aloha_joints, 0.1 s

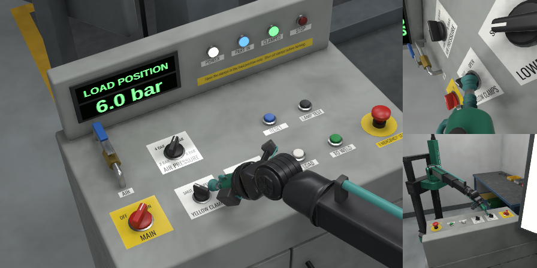R joints 25 84 161 176 12 -35 -124, 930 -379 943, 74 -21 -64, -67 -14 -73, 40. Torso joints 654. Camera 614 398 1957, 27 -64 -72, -94 -34 -6
[0.430, 1.464, 0.161, 0.176, 0.211, -0.610, -2.164, 1.00, 0.654]

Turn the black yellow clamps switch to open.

[0.420, 1.463, 0.159, 0.174, 0.200, -0.609, -2.149, 1.00, 0.654]
